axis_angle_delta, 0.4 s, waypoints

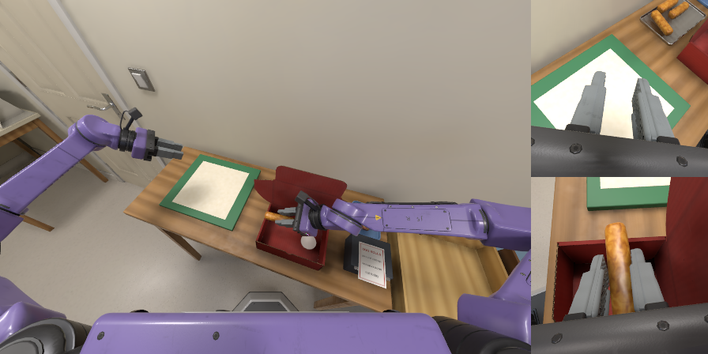R 379 -53 131, 30 69 -66, 95 -27 14, 25. L 566 295 249, 28 -77 -57, -94 -34 1, 30. Base. Head 0 52. Camera 126 0 665, 62 0 -78, 0 -100 0

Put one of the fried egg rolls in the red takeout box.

right position: 0.6 -1.5 -5.6; rotation: 0.30 -0.30 -0.91 3.3; gripper: 2.4
left position: 0.0 0.0 0.0
base: 0.0 0.0 0.0
